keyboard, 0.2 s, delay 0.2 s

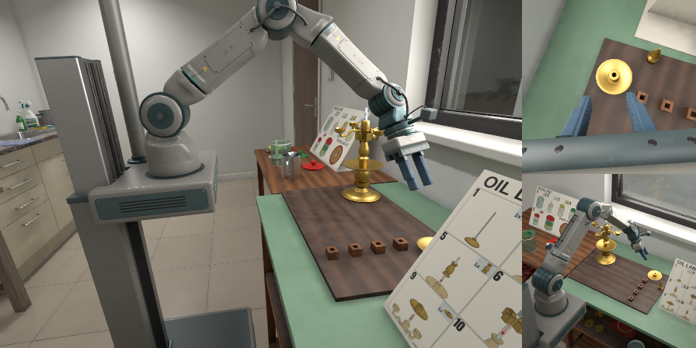R 376 258 620, 25 86 -44, -86 -1 -50, 45. Base. Camera 422, -2 32 95, 100 6 0

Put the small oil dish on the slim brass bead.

> d6 f30 s20 e1
